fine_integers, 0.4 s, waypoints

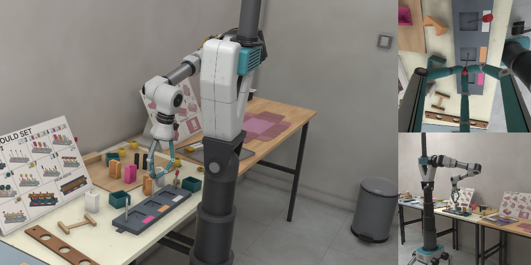R 295 -163 937, 10 8 -99, -79 61 -3, 7, tips 0 -9 198, 9 6 199, -8 5 199. Base. Camera -386 1265 1705, 32 -88 -35, -92 -38 9
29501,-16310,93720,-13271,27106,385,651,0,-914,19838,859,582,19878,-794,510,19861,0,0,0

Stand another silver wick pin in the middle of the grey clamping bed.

27485,-15971,93044,-13260,27097,383,0,0,179,19442,-822,-248,19178,806,-394,19158,13,-6,1
